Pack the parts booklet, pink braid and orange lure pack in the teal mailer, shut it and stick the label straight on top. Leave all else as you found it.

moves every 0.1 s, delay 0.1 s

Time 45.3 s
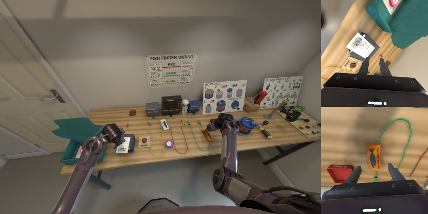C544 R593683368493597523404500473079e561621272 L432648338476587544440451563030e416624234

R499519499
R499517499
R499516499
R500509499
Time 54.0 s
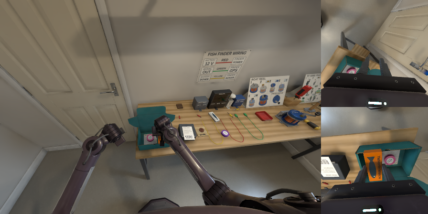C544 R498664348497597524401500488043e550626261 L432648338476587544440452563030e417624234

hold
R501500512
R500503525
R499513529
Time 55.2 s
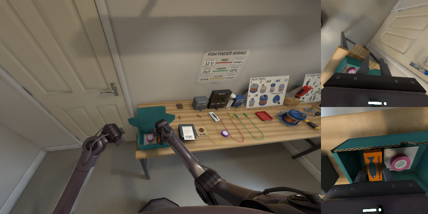C544 R497688361497597524401500488043e544623269 L432648338476587544440451563030e417624234

R501511499500500501514
R501506499
R501501498500500500500
hold
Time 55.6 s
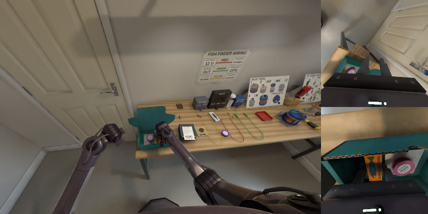C544 R497693361497597524401500488054e543622270 L432648338476587544440451563030e417624234

R501499499
hold
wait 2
R501484499502499500500 L503498505498503500500
R501468499505497499500 L505496511496507499500
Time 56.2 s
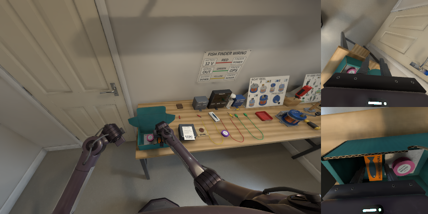C544 R497693361497597524401500488057e543622270 L432648338476587544440452563030e417624234

R501457499506495499500 L508495517495510498500
R502453499507494499473 L510495521493512498500
R507455500507490497500 L510494524492513498500
R511461500506486495500 L510493524492513498500
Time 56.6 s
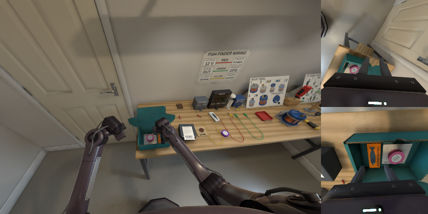C544 R498675361496594533402502482057e549624267 L435647345484591539449459575030e431626243

R514471500504485494500 L510493524492514498500
R516479500503484494500 L509493523493514498500
R517485500503484493500 L509493523493513498500
R517487499502484493500 L509493523492513498500
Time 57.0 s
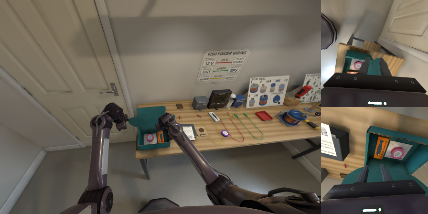C544 R503662361496592538409512460030e555625265 L439645356495595530465471589030e443622259

R517487500502484493500 L509493522492513498500
R516487500503484493500 L508494520493512498500
R517488500503484492500 L505495515495509498500
R516488499502484493500 L504496509497506499500
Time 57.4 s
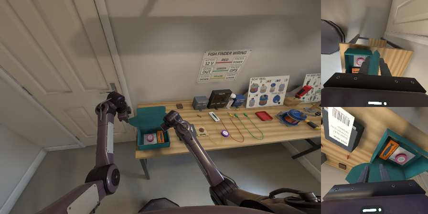C544 R511656361496591541424524440030e558625262 L442642367503598517483483597030e446612274

R516487499502484493500 L502497503499503499500
R515487500502484493500
R514488502501484493500
R511488505499484494500
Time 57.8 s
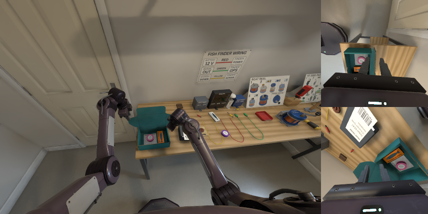C544 R518651362495590543444533424030e557626260 L444641369506599514488487598030e447609278

R509489507498484494500
R507490509497483494500
R505490511496484495500
R502492512494484496500 L500499499
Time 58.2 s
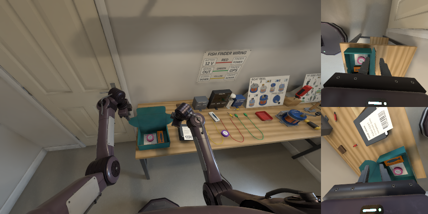C544 R522646365493592539469535412030e549625264 L443641369506599514488486598030e446609278

R499493514492485496500
R497493516491485496500
R496493517491486496500
R495493516491487497500
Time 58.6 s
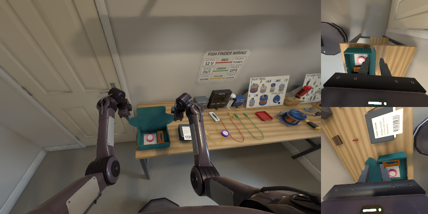C544 R522644372491596526493526404030e539618276 L443641369506599514488486598030e446609278

R497494513493489498500
R498495508495492498500
R499497503
hold
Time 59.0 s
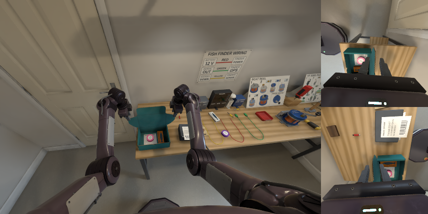C544 R521642378491599513511514402030e536610287 L444641369506599514488486598030e447609277

hold
hold
hold
hold
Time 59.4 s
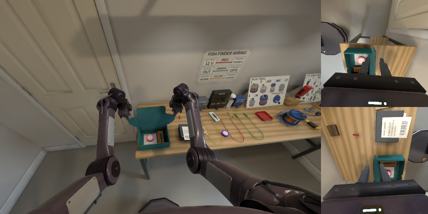C544 R520641378492599513511514402030e536609288 L444641369506599514488486598030e447609278

R498508502496499500500 L500507502496500500500
R497516504491499499500 L501516503492500500500
R498520503491499499500 L501520502492500499500
R499519501494500499500 L500519500493500499500
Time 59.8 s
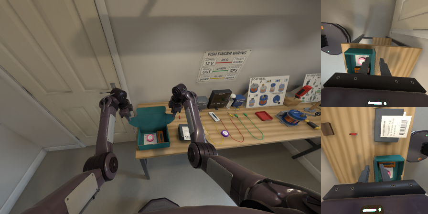C544 R519646380492600504512505401030e538607292 L444646371506600507488494599030e444607281

R500511498497500500500 L500510498
hold
R500498496500500500500
R499498497500500500470 L501499498500500500470
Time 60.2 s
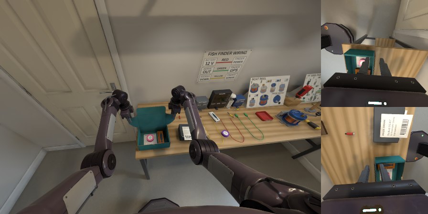C544 R519651380493600500513501401030e539605294 L444650370507600502488499599030e443605282

hold
hold
hold
R501499498
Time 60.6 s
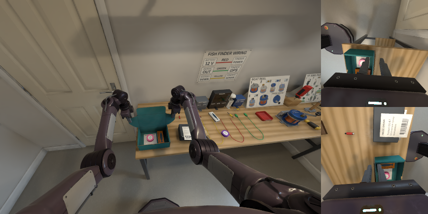C544 R519651380493600500513501401009e539604294 L444651371507600502488499599028e442604282

hold
hold
hold
hold
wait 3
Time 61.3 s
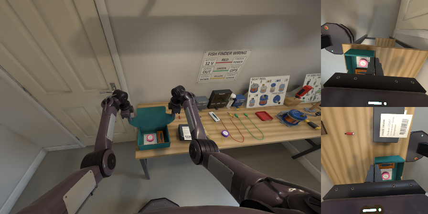C544 R519651380493600500513501401002e539604294 L444650371507600502488499599002e442604282

R500498498 L500498498
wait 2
R500500492504504500500 L501499492504496500500
R501500487508508501500 L502500487509492501500
R501500482510511502500 L503500483511488500500
R501501481510514503500 L503501482510486499500
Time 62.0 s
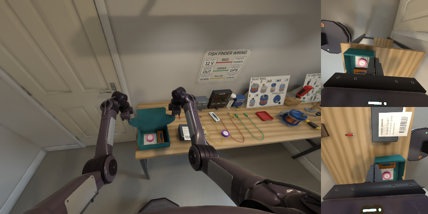C544 R519651377492599506507507400002e539610288 L444651368506599509482493598002e444610276

R500502484508516503500 L504502484509485499500
R499503486506517504500 L504503487507483498500
R499503489504518504500 L504503490504482497500
R498503490501517504500 L505502491502482496500
